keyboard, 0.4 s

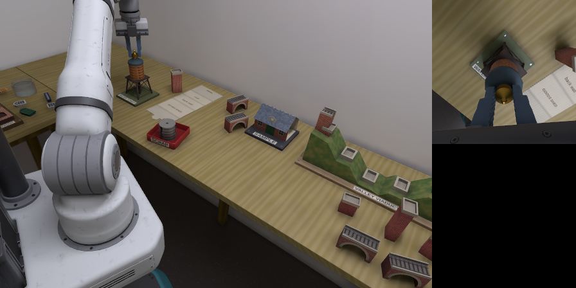R -277 451 1075, 0 100 -1, 97 0 25, 23. Base. Camera 1430, 4 63 78, 100 -6 0

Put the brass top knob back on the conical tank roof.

> e48 x23
